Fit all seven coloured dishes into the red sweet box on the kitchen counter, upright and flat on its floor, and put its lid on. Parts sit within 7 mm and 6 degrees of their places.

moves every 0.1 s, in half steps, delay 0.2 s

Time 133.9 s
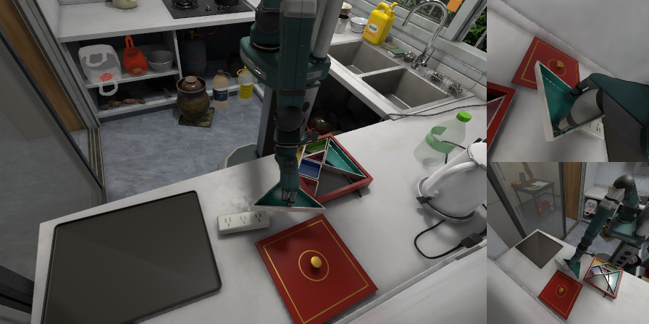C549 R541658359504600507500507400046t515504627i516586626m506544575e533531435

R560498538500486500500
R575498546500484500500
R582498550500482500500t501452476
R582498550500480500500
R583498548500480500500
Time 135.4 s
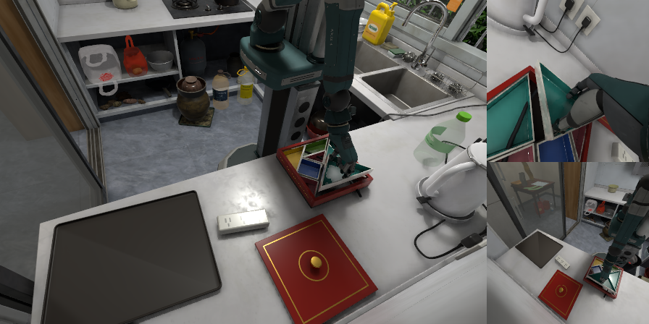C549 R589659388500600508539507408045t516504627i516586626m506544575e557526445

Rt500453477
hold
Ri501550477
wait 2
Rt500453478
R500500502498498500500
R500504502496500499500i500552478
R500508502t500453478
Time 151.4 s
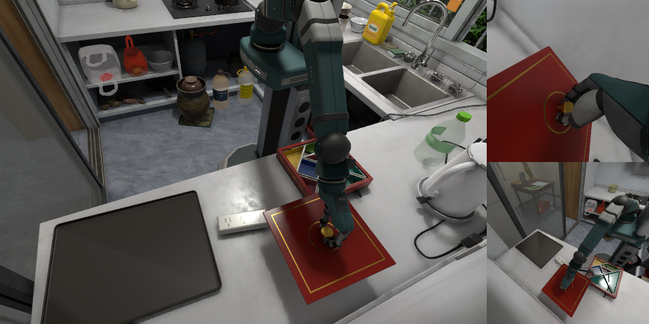C549 R563651327490599497531500405018t516529624i521563625m504562625e543550425

R523498597505502495500
R523498597505502495500
R525498595508502494500
R525500595508502494500
R525500595507502496500
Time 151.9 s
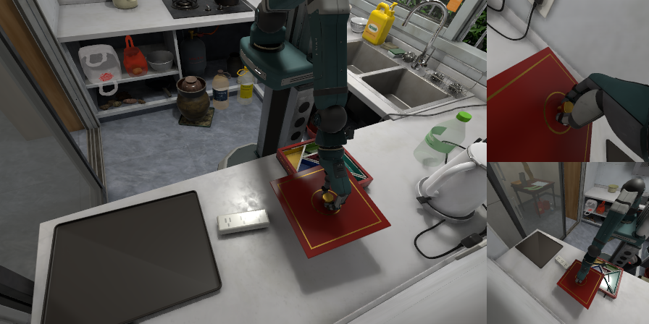C549 R570650353496600502529503404018t515529624i521562625m504562625e545533435

R525500595507500496500
R525500595505500495500
R525500595505500495500
R525502595507498496500
R526504593507498496500
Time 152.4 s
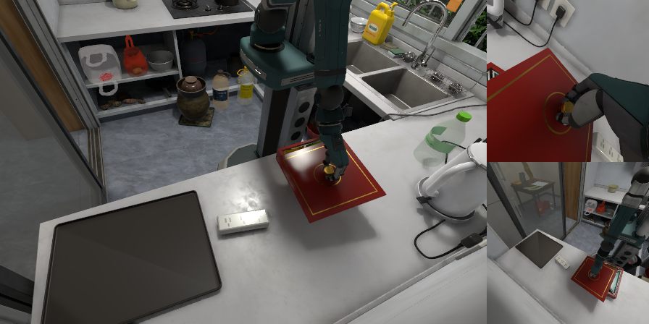C549 R577651381501600507529506404018t515529624i521562625m504562625e549521447

R523504580507498496500
R519504563505498497500
R514502541
R508500525502498499500
R505500514
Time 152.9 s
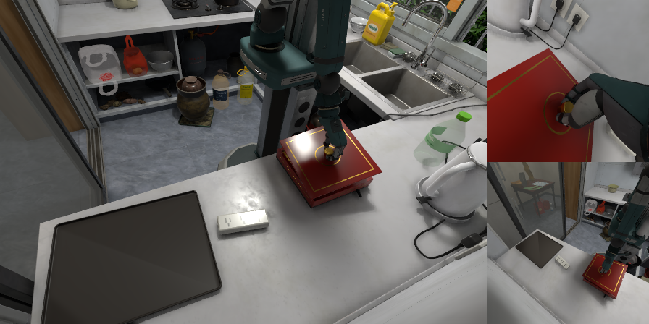C549 R582652399504599511531509405018t515529624i521562625m504562625e551517453

R503498505t499506498m501497498
hold
hold
hold
hold
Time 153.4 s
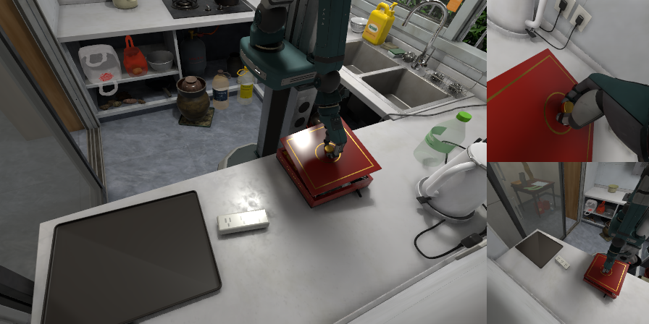C549 R582652402504599512531510406018t515529624i521562625m505562625e552517454

hold
R500500500
hold
hold
hold
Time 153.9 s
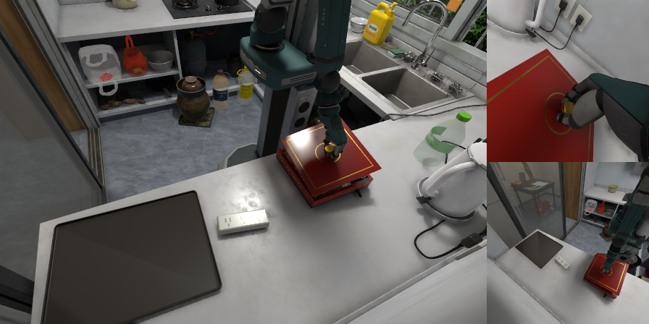C549 R582652402504599512531510406018t514529624i521562625m505562625e552517454

R500500502498498500500
R501500502496496501500
R501504502496494501500
R501508504
R501512502498498500500t501505499m500496499
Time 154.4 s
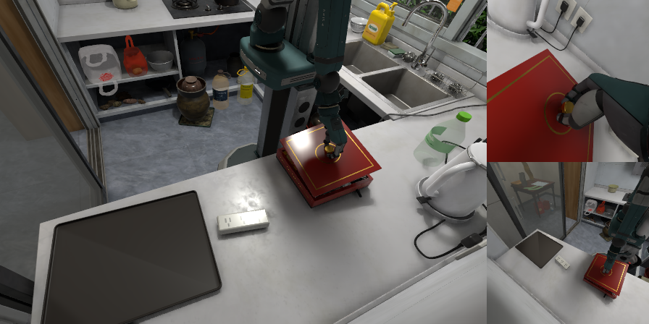C549 R583653402504599510533508406018t514529624i521562625m505562625e552517454

R501514502
R502512500
R500510498
R500510498500498500500
R502510499
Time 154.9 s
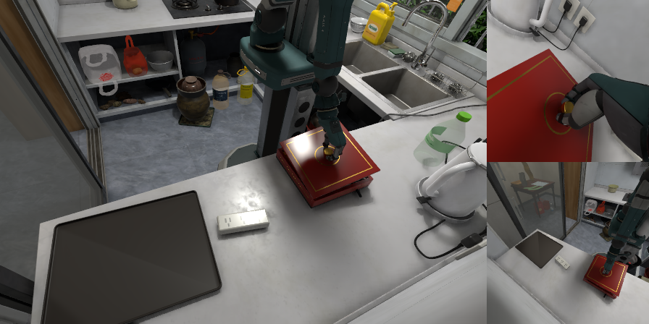C549 R583656402504600509535507406018t515529624i521562625m505562625e554519451

R502510500500500500500
R500512500
R500512500
R500510500
R500510500
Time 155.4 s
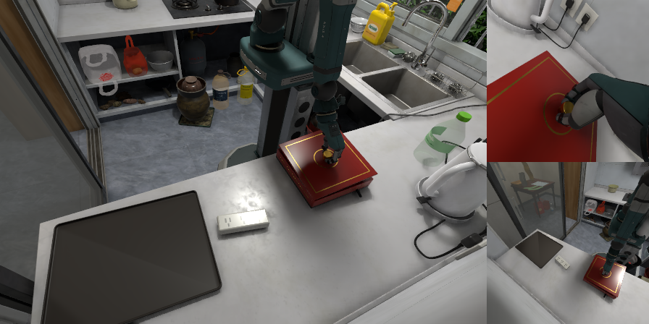C549 R583660402503600509535507407018t515528624i521562625m505562625e555523448

R500510500
R500510500
R500510502
R500510502
R498510501
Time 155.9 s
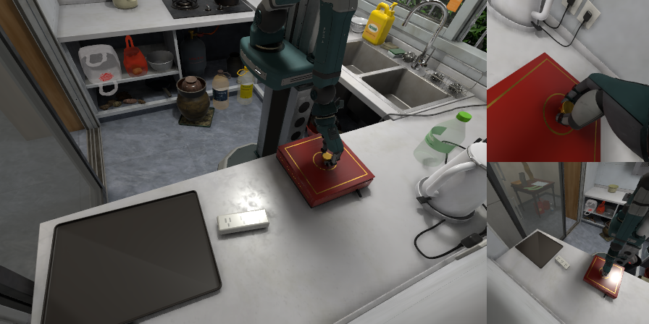C549 R583663402503600509535507407019t516528624i521562625m505562625e556525447

R498506500
R500502500
R500500500
hold
hold
